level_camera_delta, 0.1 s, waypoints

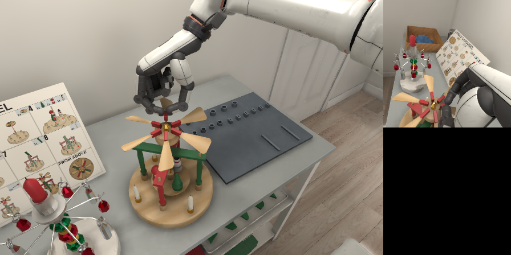R -60 373 442, 5 94 -35, -100 5 1, 0, tips 25 54 155, 26 77 157, 9 64 89, -15 61 79, -32 59 72. Base. Camera 644, 1 68 73, 100 -1 0

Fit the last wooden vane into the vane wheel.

R500501500501500499500t501510495i502491496m500500501r500500500l501499502 B500500500
